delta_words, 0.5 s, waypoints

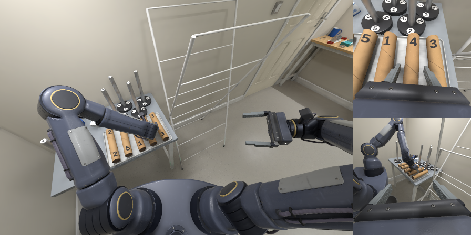R 279 400 265, -92 33 22, 17 -17 97, 110. L -186 654 432, -27 78 56, 90 0 43, 62. Camera 1419, 0 78 62, 100 0 0

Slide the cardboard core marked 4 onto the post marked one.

R near 1 L left 2 down 18 away 5 tipaway 0 close 10
